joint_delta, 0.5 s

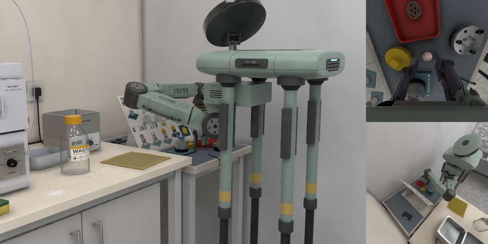R joints -28 106 73 139 67 89 -22, 432 -214 47, 0 0 -100, -100 3 0, 40. Torso joints 609. Base. Camera -638 1530 477, 55 -82 -16, -83 -56 0

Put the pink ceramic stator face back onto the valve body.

R505487544515542479496500
